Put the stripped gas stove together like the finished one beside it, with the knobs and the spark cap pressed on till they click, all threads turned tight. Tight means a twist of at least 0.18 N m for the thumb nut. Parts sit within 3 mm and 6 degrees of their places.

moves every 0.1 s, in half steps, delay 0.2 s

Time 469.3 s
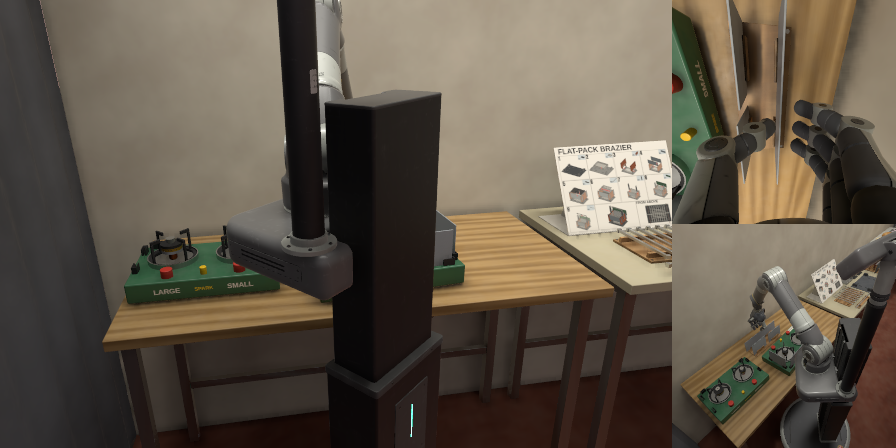C521 R503627633498599512485488598022t500477676i530522678m500522678r470521678e491490555

R500542500
R500538500
R500528500
R499518498
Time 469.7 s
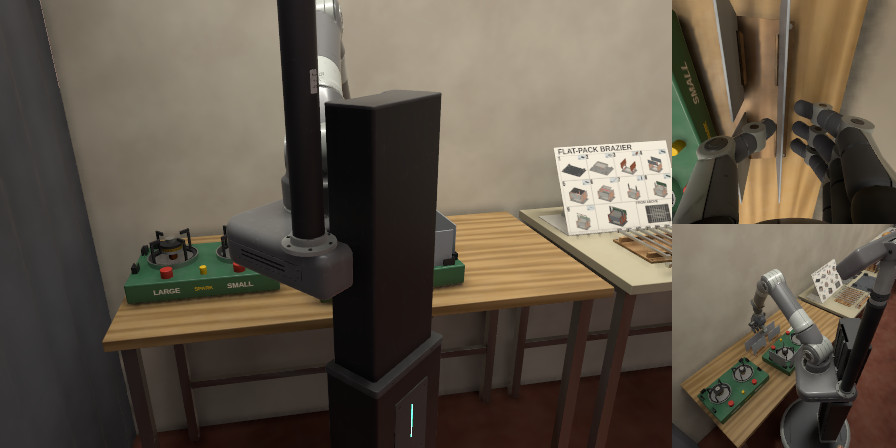C521 R503637633498599511486488598022t500476676i530522678m500522678r470521678e492496560

hold
hold
R500500500
hold
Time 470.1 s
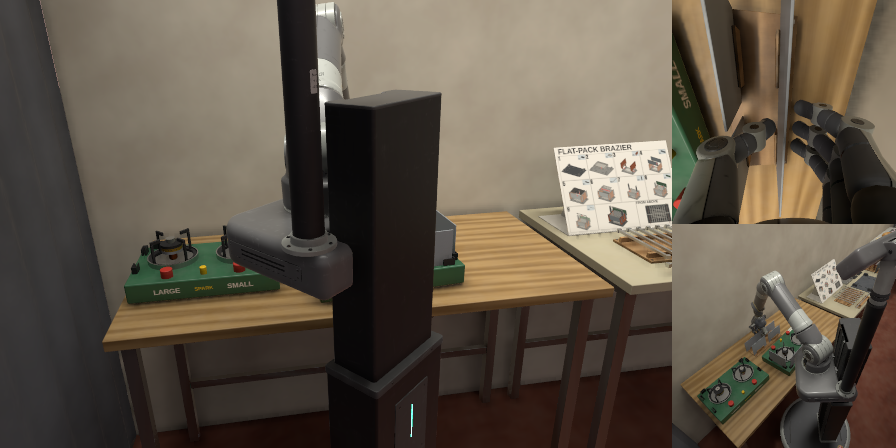C521 R503641633498599512486488598022t500476676i530522678m500522678r470521678e492498561

Rt500504500i500497500m500497500r500497500
Ri500496500m500496500r500496500
R502500499t500504500r500496500
Rt500504500i500496500m500496500r500496500
Rt500504500i500496500m500496500r500496500
